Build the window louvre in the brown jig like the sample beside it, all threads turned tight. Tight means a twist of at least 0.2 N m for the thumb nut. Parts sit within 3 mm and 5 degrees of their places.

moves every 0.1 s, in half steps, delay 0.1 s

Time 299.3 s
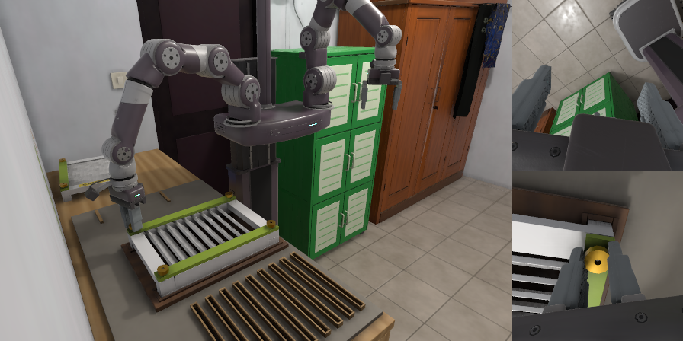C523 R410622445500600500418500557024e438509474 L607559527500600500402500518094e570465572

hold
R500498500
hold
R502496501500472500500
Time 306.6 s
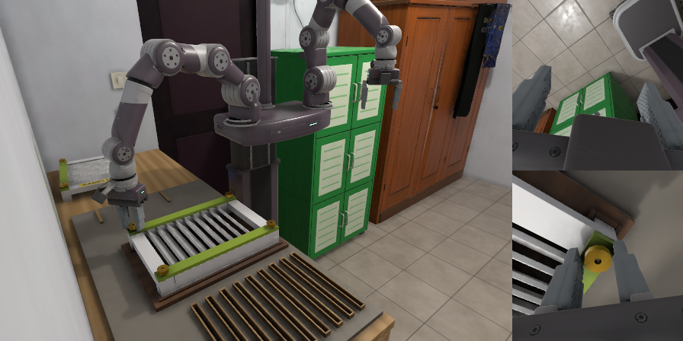C523 R410622445501600501401501512034e438509474 L607559527500600500402500518094e570465572

R502498501498384499500
R502498501499384502500
R502498501499382502500
R503498503500382500500
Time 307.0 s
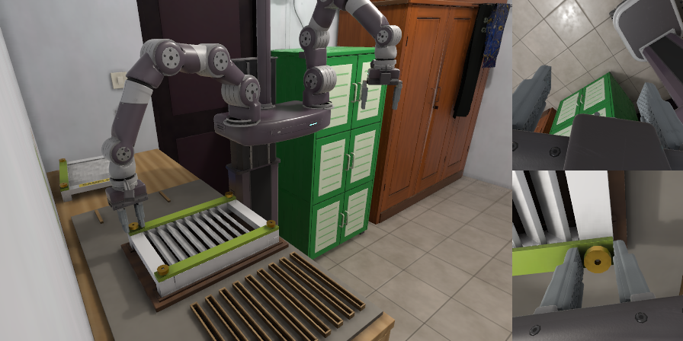C523 R410623445501600500437500422034e438509474 L607559527500600500402500518094e570465572

R500498503500384500500
R500498503500382500500
R502498501500382500500
R502498501500384500500
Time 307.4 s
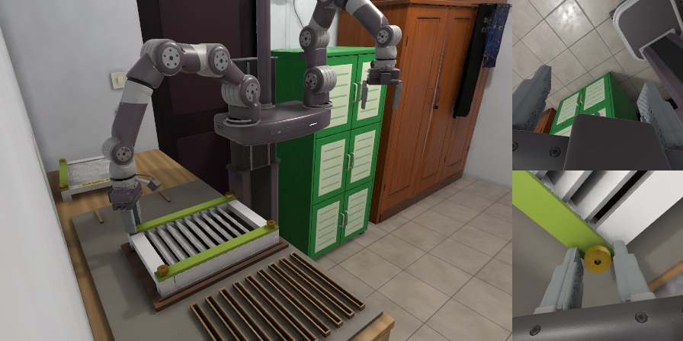C523 R410623446501600500511500401034e438509474 L607559527500600500402500518094e570465572

R502498501500384500500
R502498501500382500500
R502498501499382502500
R502498501499382502500
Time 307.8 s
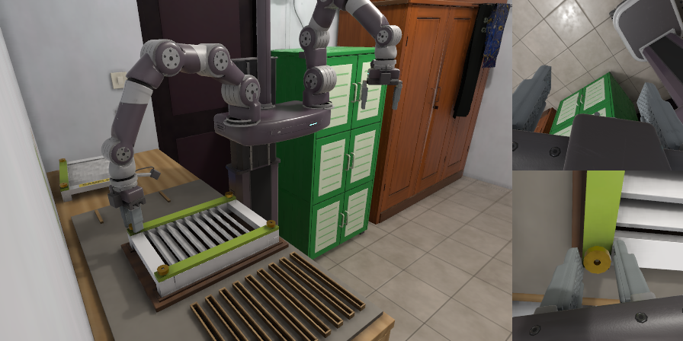C523 R410623446501600500590499457034e438509474 L607559527500600500402500518094e570465572

R500496503500382500500
R502498501500384500500
R500498500499384502500
R502498501499384502500
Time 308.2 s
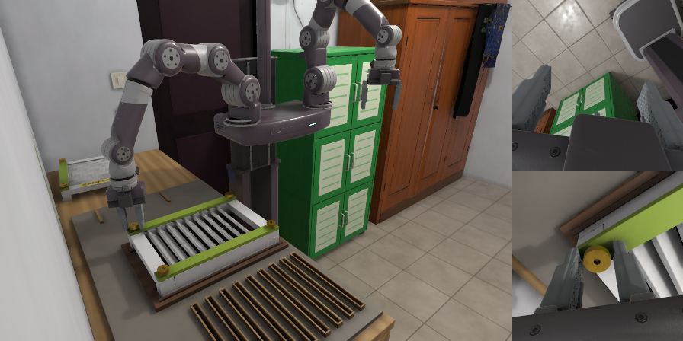C523 R410623446501600500590499544034e438509474 L607559527500600500402500518094e570465572

R502498501500382500500
R502498501500382500500
R500498503499384502500
R500498503499382502500
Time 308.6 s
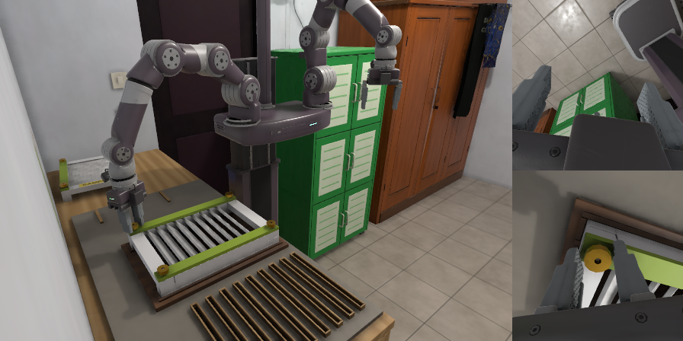C523 R410623445501600500532499595034e438509474 L607559527500600500402500518094e570465572

R502498501500382500500
R502498501500410500466
R502498501499458502500
hold
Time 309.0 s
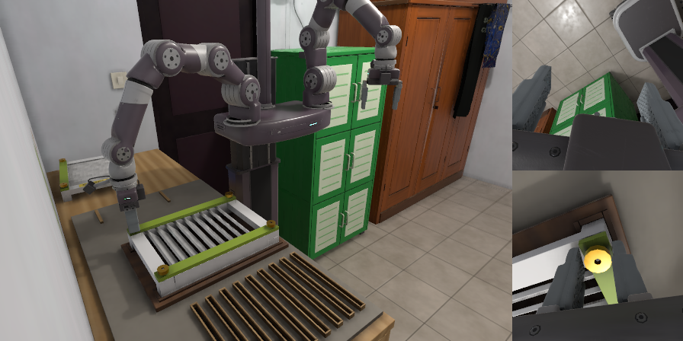C523 R410623446501600500450500587025e438509475 L607559527500600500402500518094e570465572

R502498501500500500500
R502498501500528500500
R502498501500574500500
R502498501500606500500
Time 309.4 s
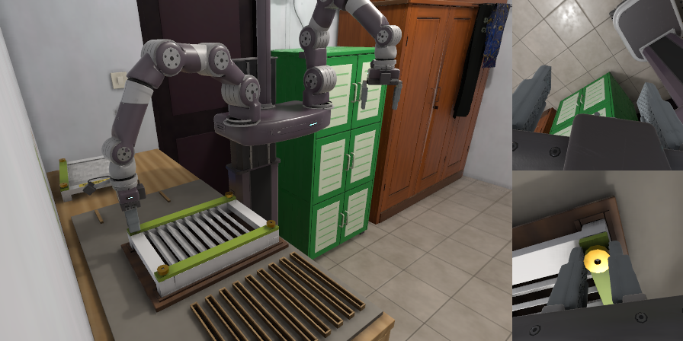C523 R410623446501600500464500593025e438509474 L607559527500600500402500518094e570465572

R502498501500616500500
R502498501500618500500
R502498501500618500500
R502498501500618500500
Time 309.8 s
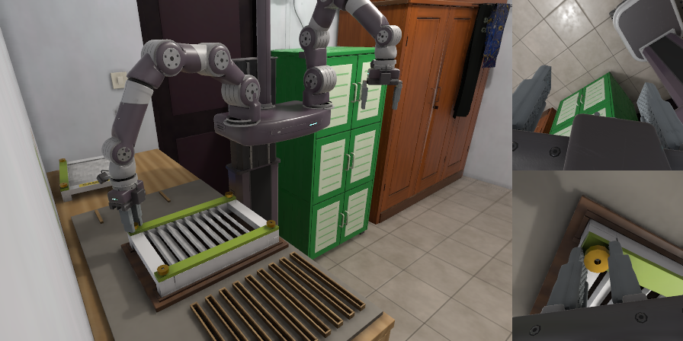C523 R410623446501600500539499592025e438509474 L607559527500600500402500518094e570465572

R502498501500618500500
R502498501500616500500
R502498501500616500500
R502498501500618500500e495496496 Le500502500
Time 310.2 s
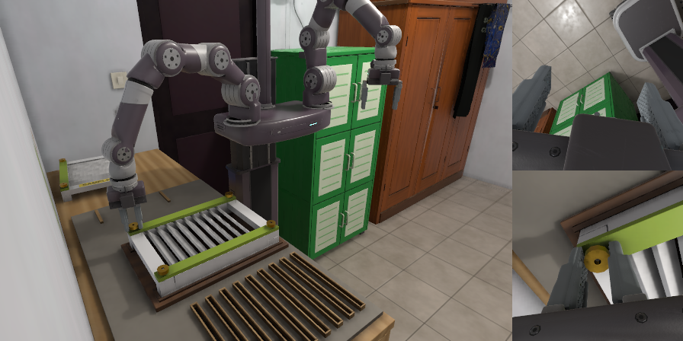C523 R410623446501600501599499516025e438509474 L607559527500600500402500518094e570465572

R502498501500618500500
R502498501498616499500
R502498501498616499500
R502498501500618500500
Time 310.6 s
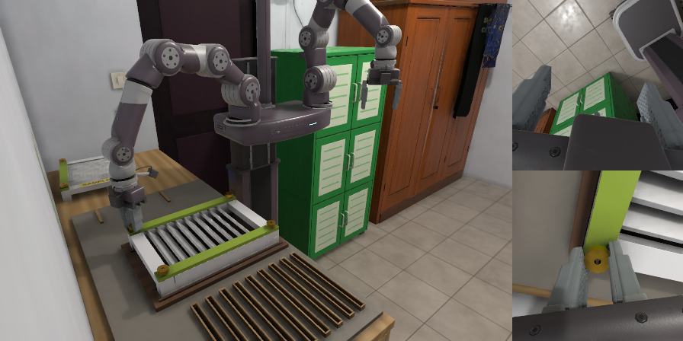C523 R410623446501600500581500441025e438509474 L607559527500600500402500518094e570465572

R502498501500618500500
R502498501498618499500
R502498501500618500500
R502498501500618500500
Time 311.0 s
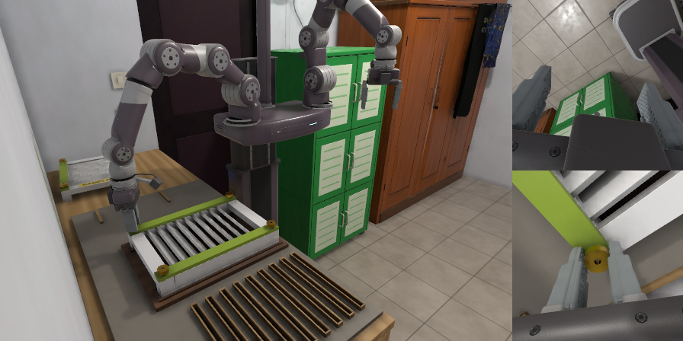C523 R410623446501600500493500400025e438509474 L607559527500600500402500518094e570465572

R502498501500616500500
R502498501500618500500
R502498501500618500500
R502498501500618500500
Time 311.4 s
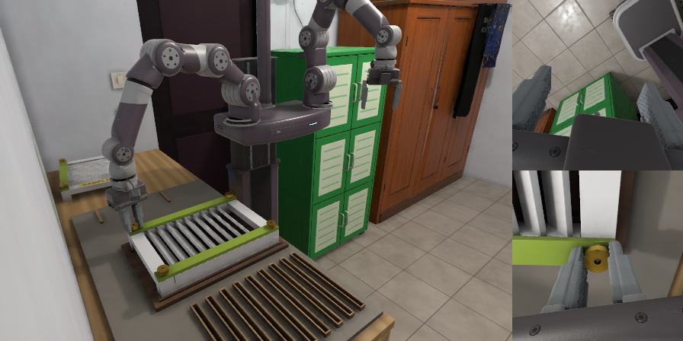C523 R410623446501600500424501435025e438509474 L607559527500600500402500518094e570465572

R502498501500616500500
R502498501500616500500
R502498501500618500500
R502498501500592500500
